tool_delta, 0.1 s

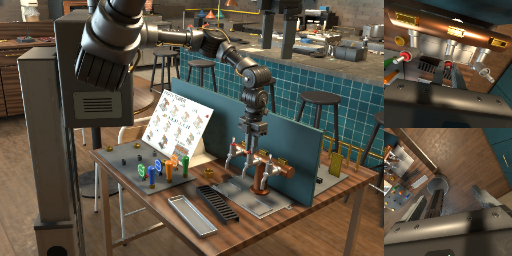R 180 127 807, 0 100 0, 15 0 -99, 110. L 242 602 1345, 0 100 0, 60 0 -80, 19. Base. Camera 817, 1 36 93, 100 -2 0

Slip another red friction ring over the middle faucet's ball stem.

R500500500 L500500504500500500495 B500500500
